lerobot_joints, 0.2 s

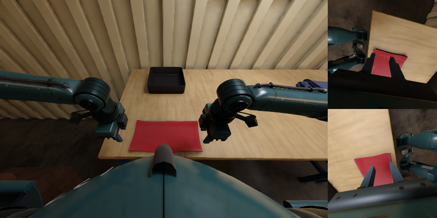R joints 80 51 -83 137 81 -93 -3, 314 -159 910, 6 1 -100, -100 3 -6, 41. L joints 106 50 -111 136 87 -76 -6, 320 165 911, 7 0 -100, 100 -2 7, 41. Torso joints 361. Base. Head 0 48. Camera 108 0 1287, 67 0 -74, 0 -100 0
{"right_j1.pos": 79.5, "right_j2.pos": 51.3, "right_j3.pos": -83.3, "right_j4.pos": 137.1, "right_j5.pos": 80.9, "right_j6.pos": -92.8, "right_j7.pos": -3.1, "right_grip.pos": 37, "left_j1.pos": 105.8, "left_j2.pos": 49.6, "left_j3.pos": -110.9, "left_j4.pos": 136.3, "left_j5.pos": 86.7, "left_j6.pos": -76.5, "left_j7.pos": -5.7, "left_grip.pos": 37, "t1.pos": 360.6, "forward.pos": 0.0, "left.pos": 0.0, "turn_left.pos": 0.0, "pan.pos": -0.1, "tilt.pos": 48.1}

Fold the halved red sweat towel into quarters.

{"right_j1.pos": 79.2, "right_j2.pos": 47.4, "right_j3.pos": -83.3, "right_j4.pos": 136.3, "right_j5.pos": 80.4, "right_j6.pos": -93.4, "right_j7.pos": 4.8, "right_grip.pos": 41, "left_j1.pos": 105.4, "left_j2.pos": 49.5, "left_j3.pos": -110.6, "left_j4.pos": 133.7, "left_j5.pos": 87.9, "left_j6.pos": -76.2, "left_j7.pos": -13.7, "left_grip.pos": 41, "t1.pos": 360.6, "forward.pos": 0.1, "left.pos": -0.1, "turn_left.pos": 0.0, "pan.pos": -0.1, "tilt.pos": 48.0}
